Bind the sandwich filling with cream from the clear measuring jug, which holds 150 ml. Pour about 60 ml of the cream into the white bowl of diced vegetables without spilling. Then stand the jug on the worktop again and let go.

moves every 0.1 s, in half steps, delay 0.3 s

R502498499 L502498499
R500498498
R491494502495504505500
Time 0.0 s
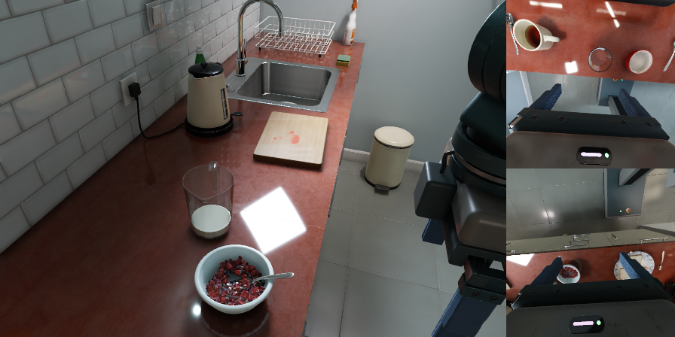C535 R547573306500600500470500405110e634536324 L447606130500600500530500595110e509501086

R473490508489512512500
R451484515479522518500
R428478525469532525500
R406470539459544531500
R388462555450554535500
R376456577439564537500
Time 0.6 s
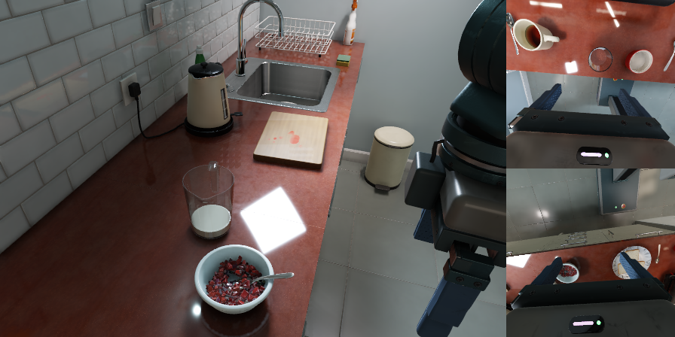C535 R543572307495600494465493407110e632538327 L447606129500600500530500595110e509501086

R368454601429574538500
R365458631419582538500
R369470663411588534500
R380486695404592530500
R396510722399596527500
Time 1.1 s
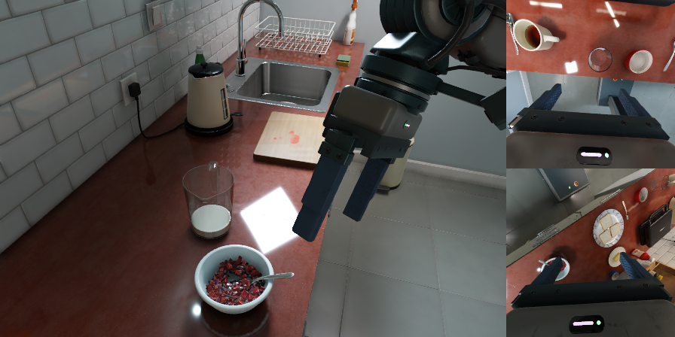C535 R519565320463587466439450438110e624548336 L447606129500600500530500595110e509501086

R418538741393596523500e452628536
R444570754394596519500e456628526
R470602756395592515500e463624518
R496628748402588515500e467614508
R520648727408582512500e473606502
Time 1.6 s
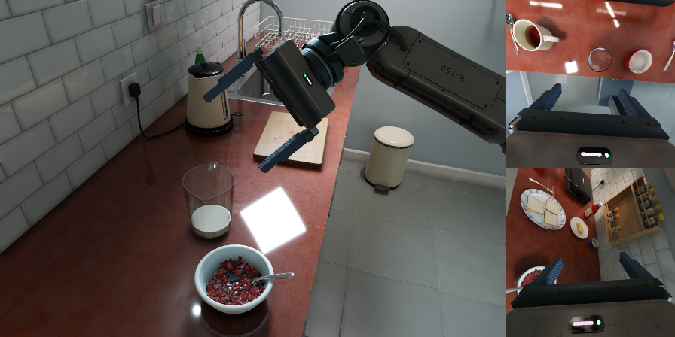C535 R495564361421545458441425530110e614570346 L447606130500600500530500595110e509501086

R539656701417576510500
R551654669428566507500
R557640636441556506500
R553618602453546505500
R541586568468534503500
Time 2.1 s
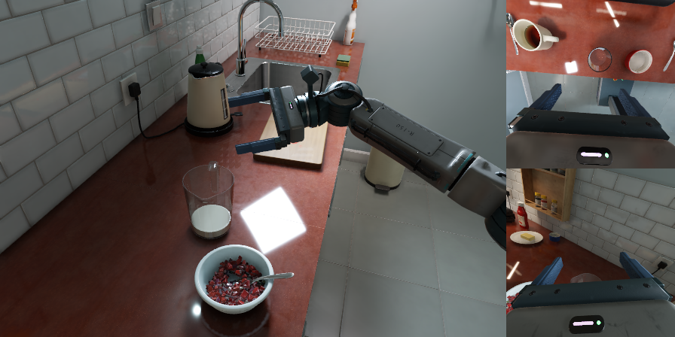C535 R493591412402517494489470595110e607594348 L447606130500600500530500595110e509501086

R526552537481520502500
hold
R506504501498504500500
hold
hold
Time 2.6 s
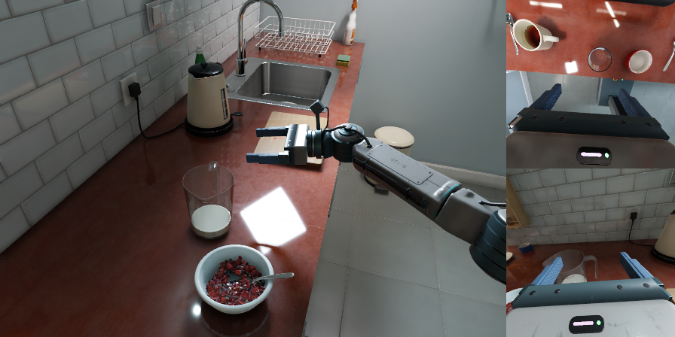C535 R503615433403515519520503598110e605605346 L447606130500600500530500595110e509501086

hold
hold
hold
R503494495
R504492493
hold
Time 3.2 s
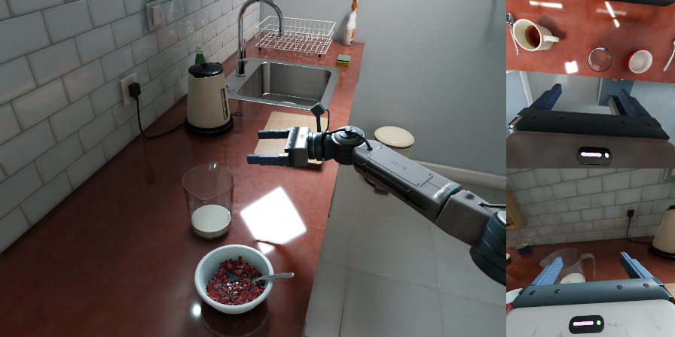C535 R503616434403516521521504598110e605605346 L447606130500600500530500595110e509501086

hold
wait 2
R501498496 L500502498
R501508496e498516500 L501512496e497512503
R503526495e498532500 L501528496e498528501
R503546495e498550500 L501546496e496546501
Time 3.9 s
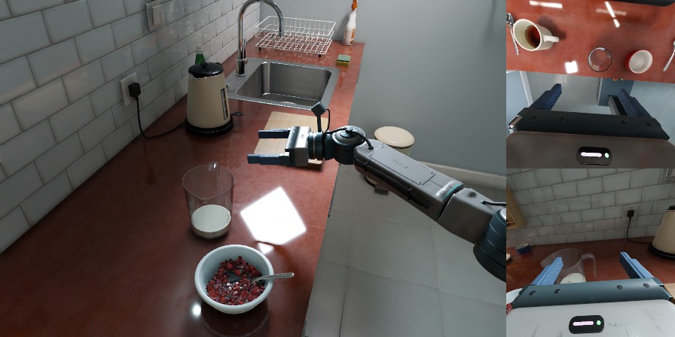C535 R504615434403516521521504598110e606604346 L447606130500600500530500595110e509501086

R501558496e496560499 L500560498e491554502
R501558496e496562499 L502562499e491556502
R501554496e496560499 L502558499e495554503
R503550497e498556500 L503552497e500552502
R503546497e498554500 L503548497e500552502
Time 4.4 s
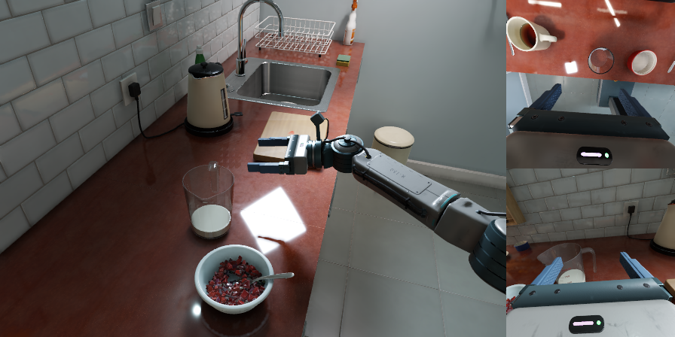C535 R504622434403516520521504598110e606611346 L447613130500600500530500595110e508508086

R503540497e500550500 L501544496e503548503
R503528497e500540502 L501532496e507542506
hold
hold
hold
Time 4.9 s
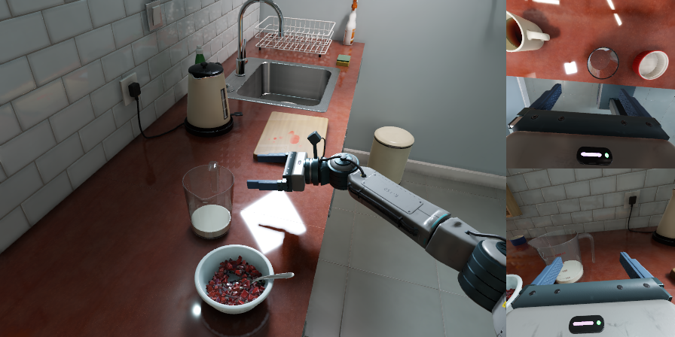C535 R504634434403516521521504598110e606622346 L447625130500600500530500595110e508519086

hold
L500500498
hold
R501498496500500500460
R503496497500500500460
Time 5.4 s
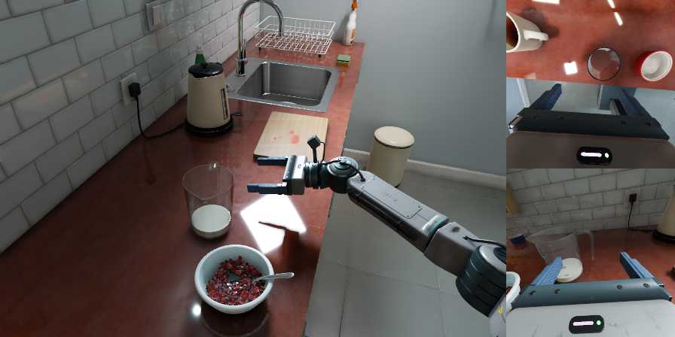C535 R504636434403516521521504598110e606625346 L447627130500600500530500595110e509522086

R503496497500500500460
hold
R501496496500500500460
R501496496500500500460
R501496496500500500475
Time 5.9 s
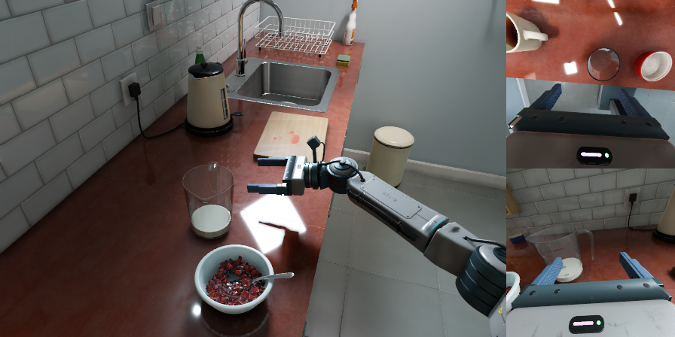C535 R504636434403516521521504598099e606625346 L447627130500600500530500595110e509522086

hold
hold
R487498501
R470504505
R444510511
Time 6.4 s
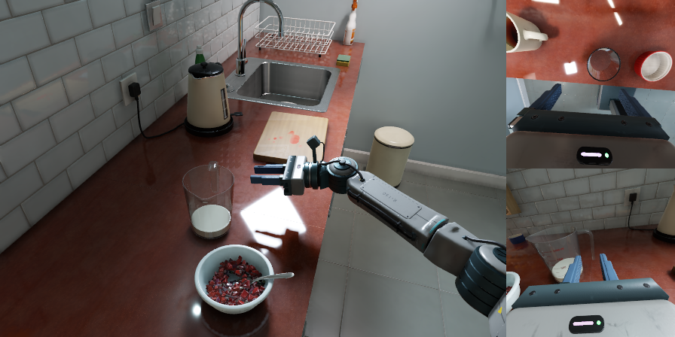C535 R503636434403516521521504598034e606625346 L447627130500600500530500595110e509522086

R424514516
R411514517
R409512517
R419510513
R429506511500500500483
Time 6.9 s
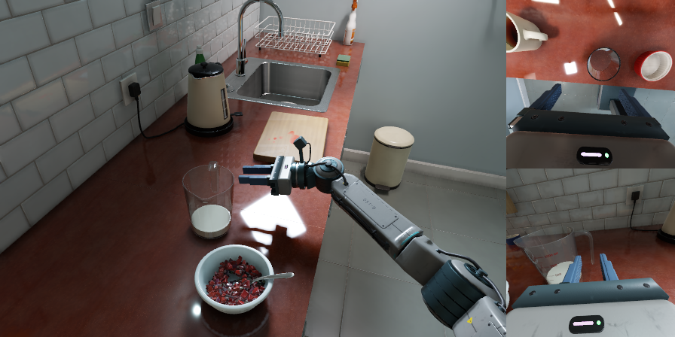C535 R494639436403516520521504598034e594635346 L447627130500600500530500595110e509522086

R444504509
R455502505
R471502501
hold
hold
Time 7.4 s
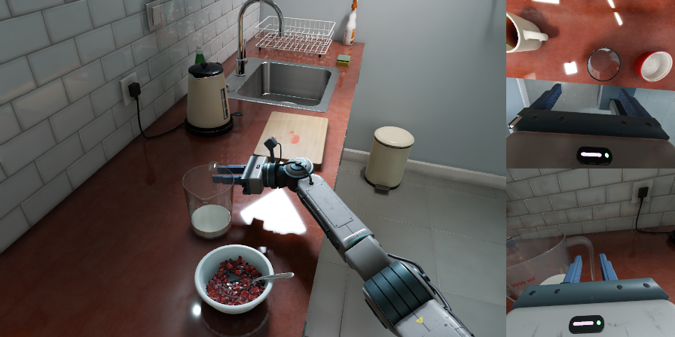C535 R478641439403516520521504598022e567635345 L447627130500600500530500595110e509522086

R502496499500500500495
hold
hold
hold
R501496496502502500488
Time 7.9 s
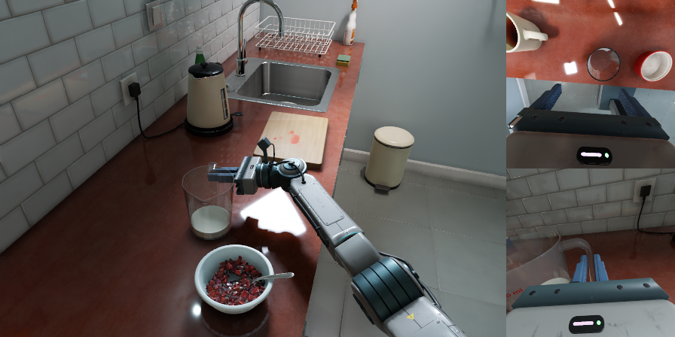C535 R475642440403516520521504598012e562632345 L447627130500600500530500595110e509522086

hold
hold
hold
hold
hold
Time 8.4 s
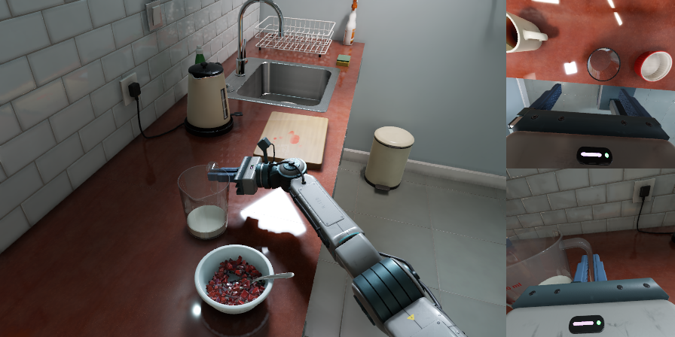C535 R475642440403516521521504598009e562632344 L447627130500600500530500595110e509522086

hold
hold
hold
hold
hold
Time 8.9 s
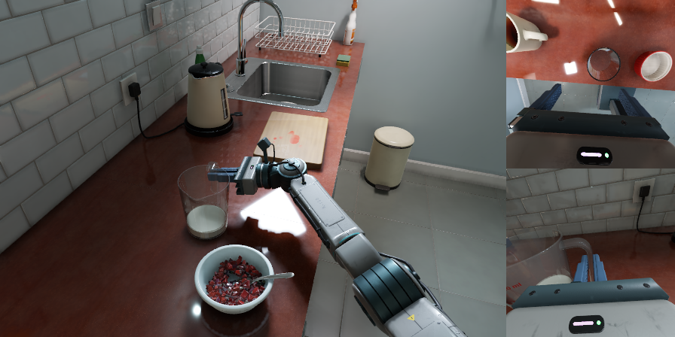C535 R475642440403516521521504598009e562632344 L447627130500600500530500595110e509522086

hold
R501480496
R499462496502498500500
R497434487504492501500
R492414475508484500500
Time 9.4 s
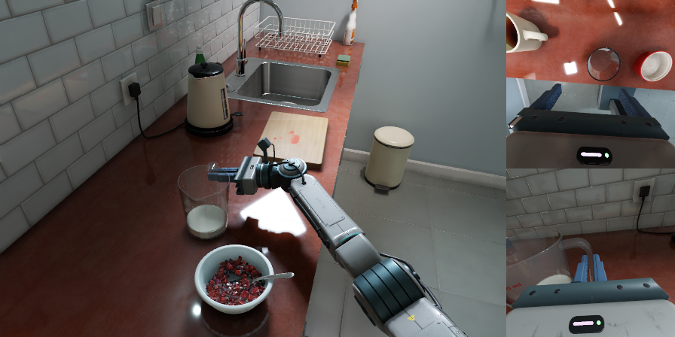C535 R475642440403516521521504598009e562632344 L447627130500600500530500595110e509522086

R488410464518478500500
R486416457527476500500
R485428453533474502500
R485438451534474502500
R488446448536474505500
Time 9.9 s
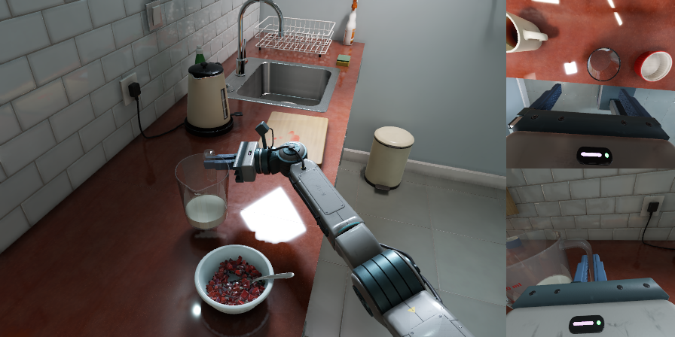C535 R473629436402515513512495599009e561628345 L447627130500600500530500595110e509522086

R489450446538476505500
R492456442537476507500
R494460441537476507500
R496464439537476509500
R498468440537476509500
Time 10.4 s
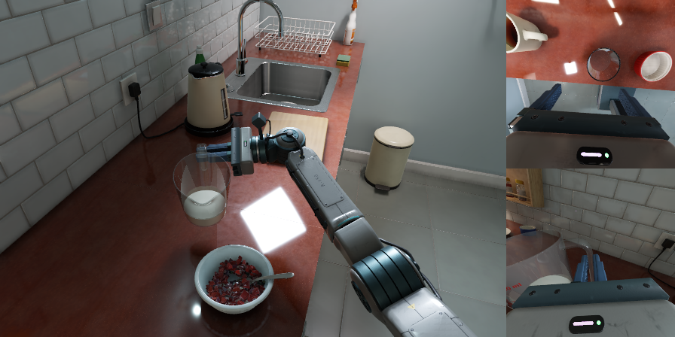C535 R470617427401512498494468595009e560626346 L447627130500600500530500595110e509522086

R501470438536476511500
R501474436536476513500
R504478435537476515500
R508482436537476515500
R510484436535476517500
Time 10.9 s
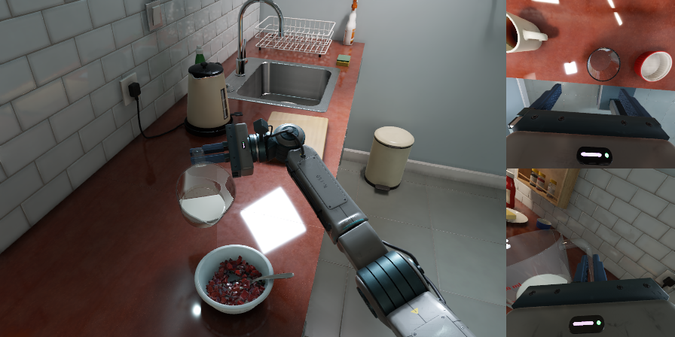C535 R469611415402508484482443580009e563629346 L447627130500600500530500595110e509522086

R513486437533478516500
R514490444529480515500
R512494450525482514500
R510496461518486511500
R507496473512490509500
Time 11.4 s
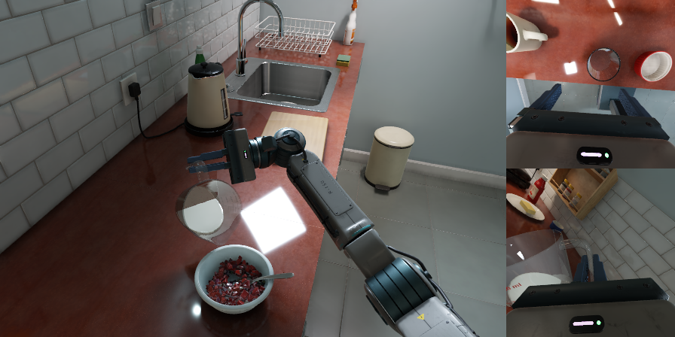C535 R470609402405503469479422558009e568633345 L447627130500600500530500595110e509522086

R506496483
R504494491503498503500
hold
hold
hold
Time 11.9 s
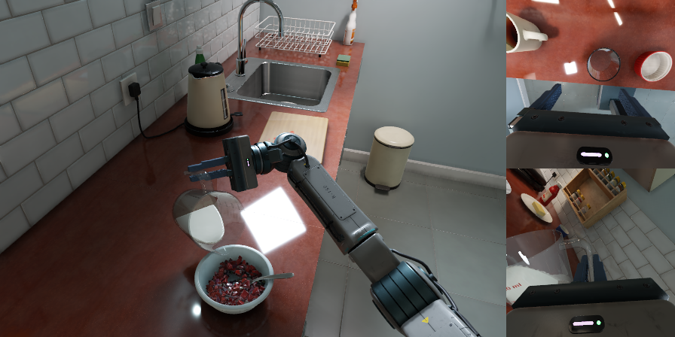C535 R471609396408501462480414547009e571635345 L447627130500600500530500595110e509522086

hold
hold
hold
hold
hold
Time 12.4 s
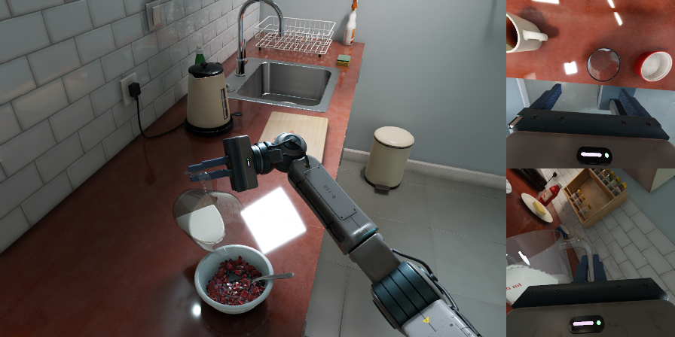C535 R471609396407501462480414547009e571635345 L447627130500600500530500595110e509522086

hold
R504494491506498501500
R508492483514498503500
R514488479517498506500
R516486475518498511500
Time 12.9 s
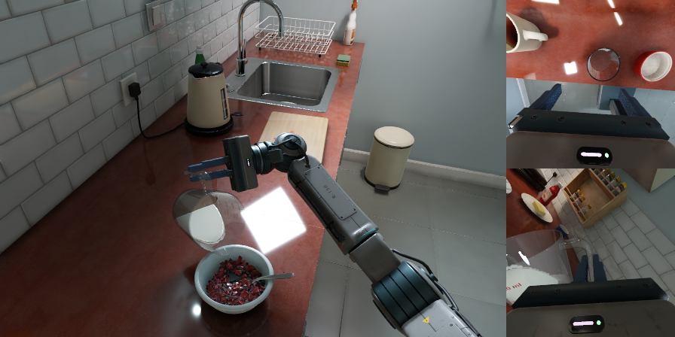C535 R471609396407501462480414547009e571635345 L447627130500600500530500595110e509522086

R518486476518498513500
R517490473518500511500
R514492477516500510500
R514492477515500508500
R511492480513500507500
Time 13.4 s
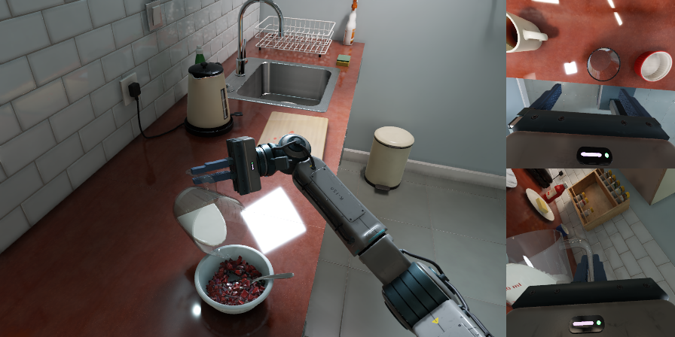C535 R474608392408500461485408536009e577636346 L447627130500600500530500595110e509522086

R510490484509500506500
R507492487507498504500
R506492491
hold
R503494495501500502500
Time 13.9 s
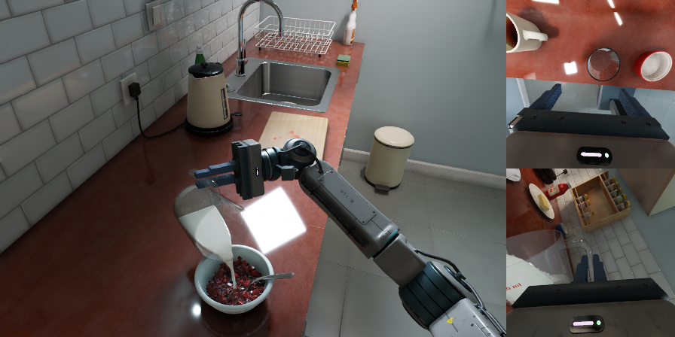C535 R476607388408498461490404527009e584636346 L447627130500600500530500595110e509522086

hold
hold
hold
hold
R501494496
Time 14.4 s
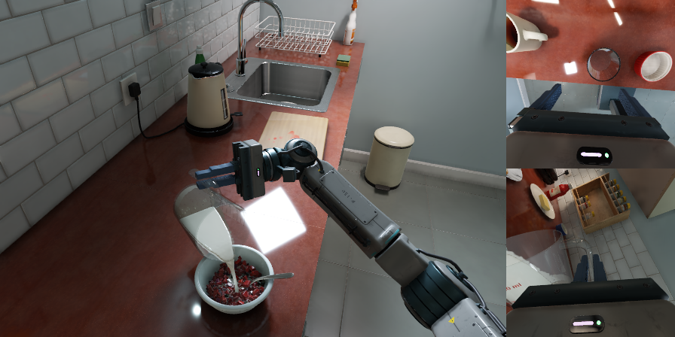C535 R476607388408498461491404525009e585636346 L447627130500600500530500595110e509522086

hold
hold
hold
hold
hold
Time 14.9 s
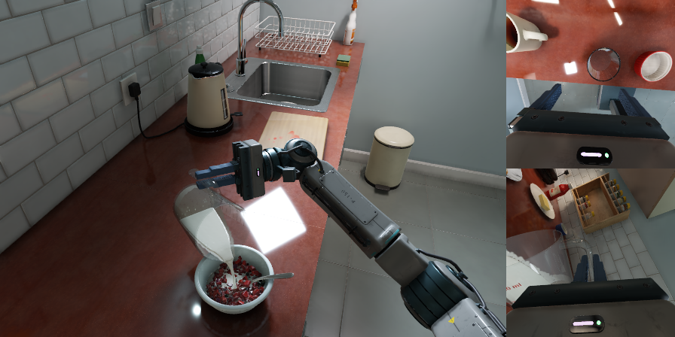C535 R476607388408498461491404525009e585636346 L447627130500600500530500595110e509522086

hold
hold
R500496502497500497500
R496498507491500494500
R490500516486500490500
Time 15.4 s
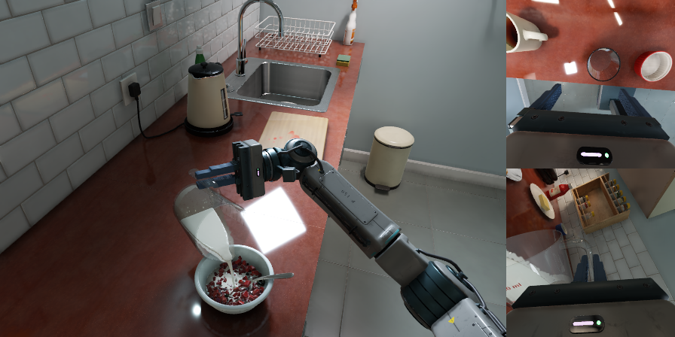C535 R476607388408498461491404525009e585636346 L447627130500600500530500595110e509522086

R485502521480502489500
R482502524478502488500
R484502525479502486500
R487502519481500487500
R490502514484500490500
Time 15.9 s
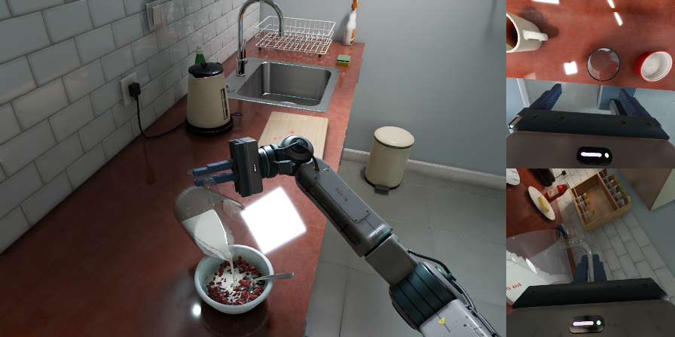C535 R474608391408500461485407534009e580636346 L447627130500600500530500595110e509522086

R494500507
R497498503495500497500
hold
R502494499498500500500
hold
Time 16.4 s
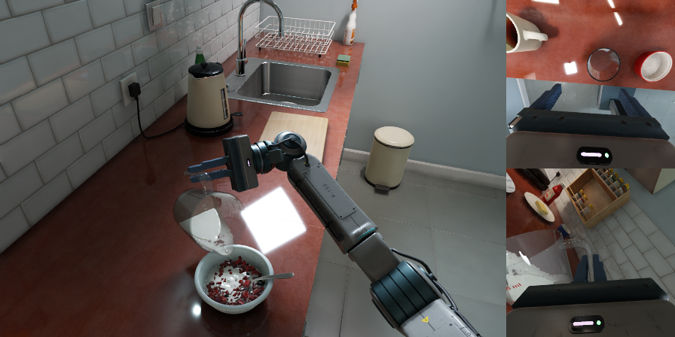C535 R471609395408502461479413545009e571635345 L447627130500600500530500595110e509522086

R503494497
hold
hold
hold
hold
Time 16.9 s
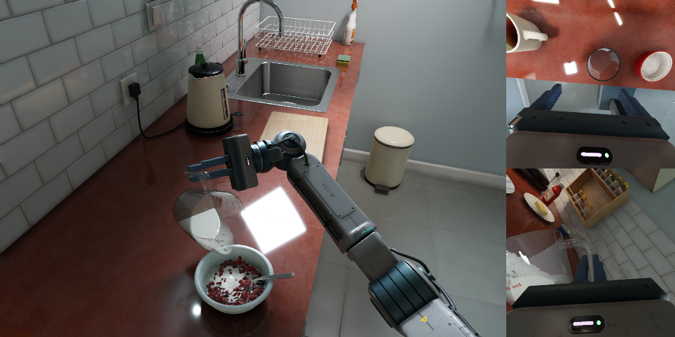C535 R471609396408502461478414546009e570635345 L447627130500600500530500595110e509522086

hold
hold
hold
hold
hold
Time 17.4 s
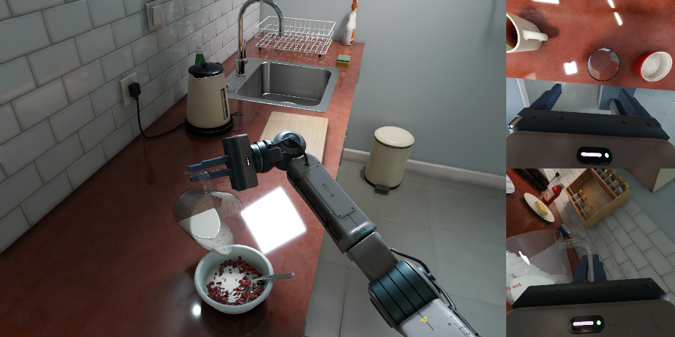C535 R471609396408502461478414546009e570635345 L447627130500600500530500595110e509522086

hold
R500494502494504499500
R499494512488508497500
R496494526481514493500
R492494539476518488500
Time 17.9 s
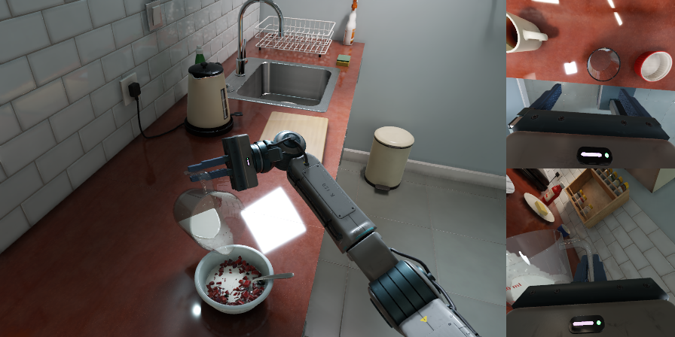C535 R471609396408502461478414546009e570635345 L447627130500600500530500595110e509522086

R490496549471520485500
R490498557465522483500
R493504560463524485500
R496506559461526484500
R500512558461526484500
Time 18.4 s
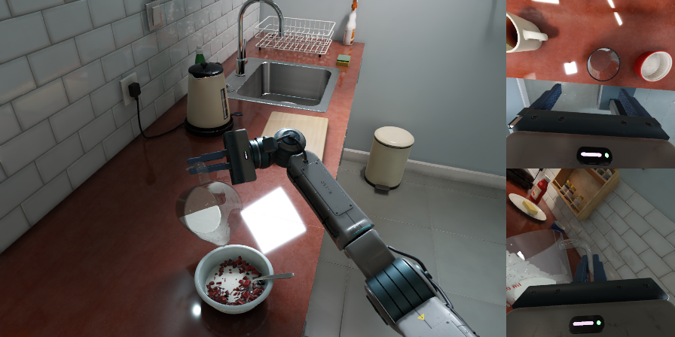C535 R470609403405504470478424561009e568633345 L447627130500600500530500595110e509522086

R502514558460526486500
R505518557460524488500
R505522555459524490500
R507526553459526492500
R510530552461526492500
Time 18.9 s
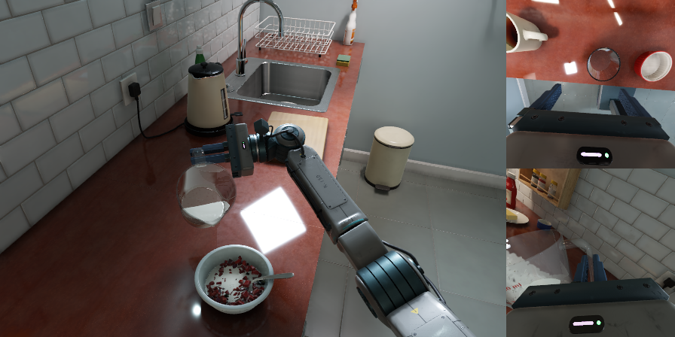C535 R469612417401509486484447584009e563629346 L447627130500600500530500595110e509522086

R514534551460526494500
R517538549460526496500
R520544546459526498500
R520550544459528498500
R521560540463526499500
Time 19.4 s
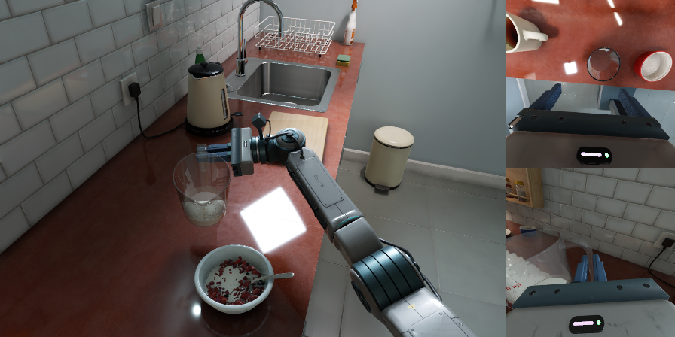C535 R470619429401513501498475597009e560626346 L447627130500600500530500595110e509522086

R520566534471526501500
R517566525481520502500
R511558513489514501500
R507546504
R504532499
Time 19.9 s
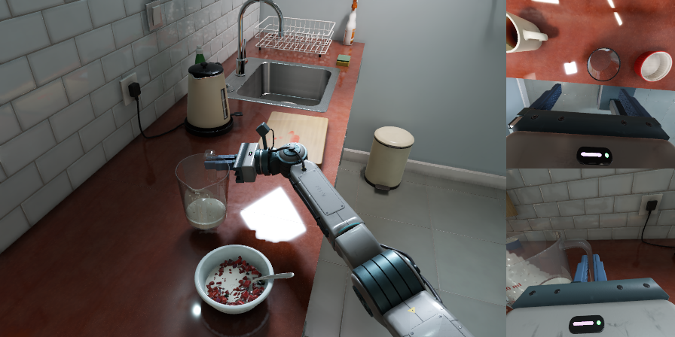C535 R474633438403515517517501599009e561628345 L447627130500600500530500595110e509522086

R503516497
hold
hold
hold
hold
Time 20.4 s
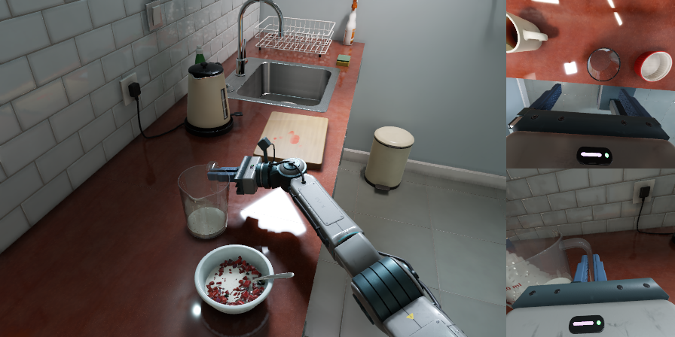C535 R475641440403515520521504598009e562632345 L447627130500600500530500595110e509522086

R501498496500500500525
hold
hold
hold
hold
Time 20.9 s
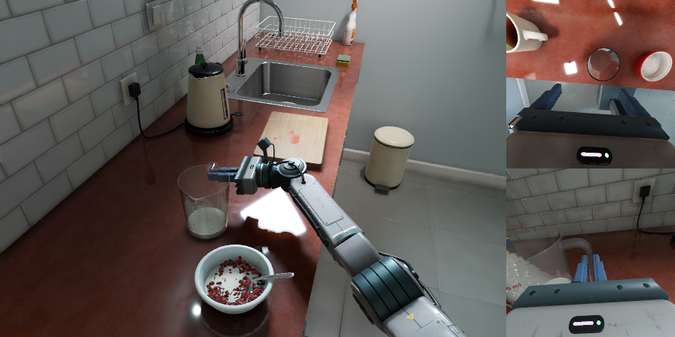C535 R475642440403516520521504598009e561632345 L447627130500600500530500595110e509522086

hold
R512492495
R529490491
R557484487
R585478482502500500500
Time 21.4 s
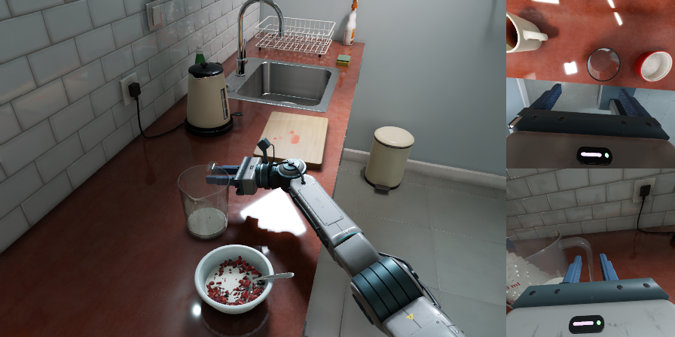C535 R475642440403516520521504598034e561632344 L447627130500600500530500595110e509522086

R603468476
R608460471
R594458472
R570464476 L501500496
R541476483
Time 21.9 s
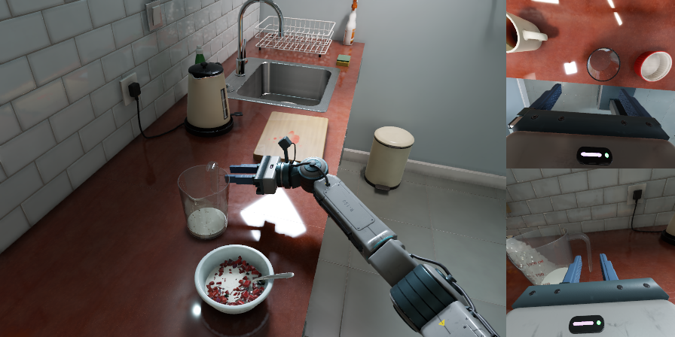C535 R490639438404516521522504597034e581637345 L447627130500600500530500595110e509522086

R521486491
hold
R505496497
L503498497
hold
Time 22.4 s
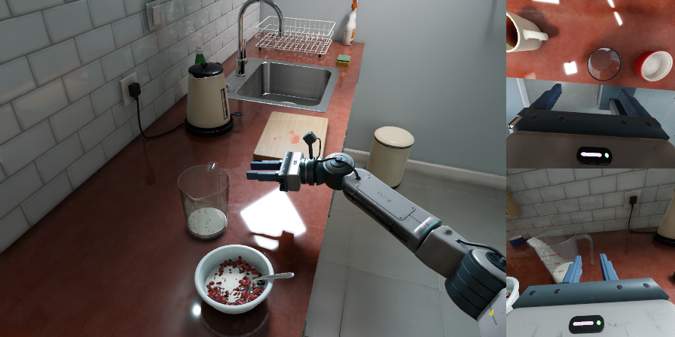C535 R501634434403516521521504598034e602628346 L447628130500600500530500595110e509522086

hold
hold
L500498498
hold
hold
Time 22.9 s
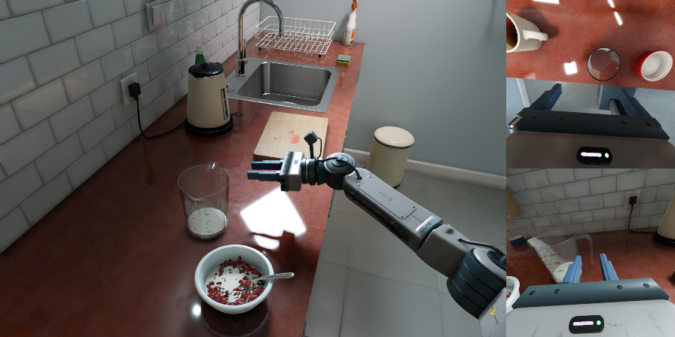C535 R502634434403516521521504598034e603627346 L447628130500600500530500595110e509522086

hold
hold
hold
hold
hold
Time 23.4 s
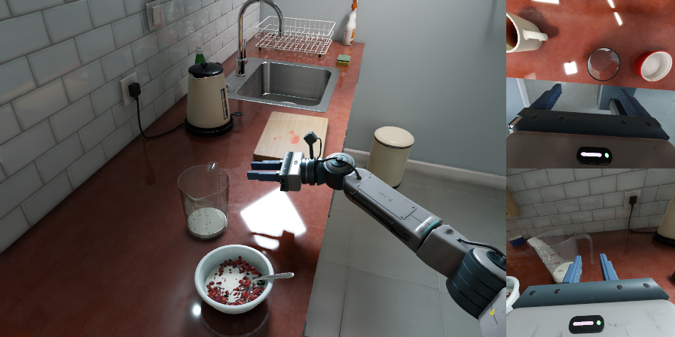C535 R501634434403516521521504598034e603627346 L447627130500600500530500595110e509522086

hold
hold
hold
hold
hold
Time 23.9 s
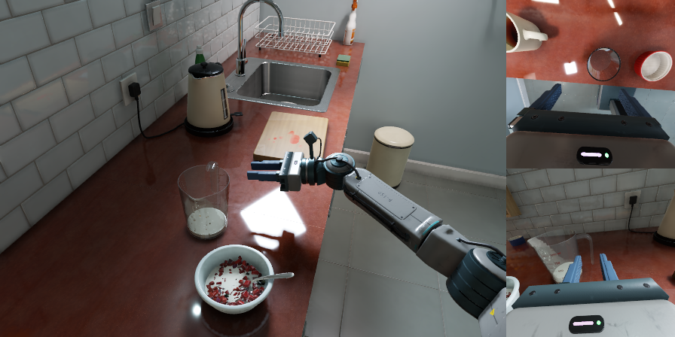C535 R501634434403516521521504598034e603627346 L447627130500600500530500595110e509522086

done
